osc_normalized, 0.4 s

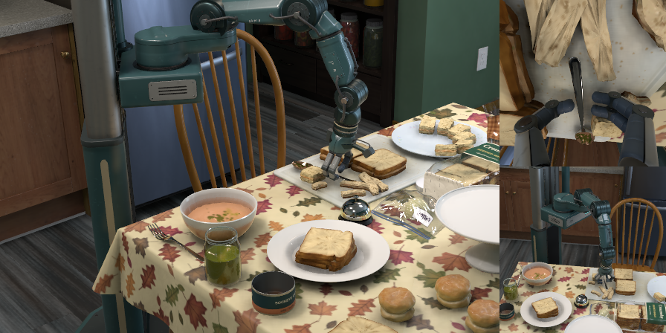R 478 -130 18, -12 13 -98, -68 -73 -1, 20, tips 0 -17 108, 10 18 110, -10 16 109. Camera 89 -2007 918, 8 91 -41, 99 -11 -3

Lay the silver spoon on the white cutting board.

[-0.038, 0.016, 0.373, 0.000, 0.000, 0.000, 0.62, 0.000, 0.000, 0.000, 0.000, -0.008, -0.004, 0.000, 0.000, 0.000]
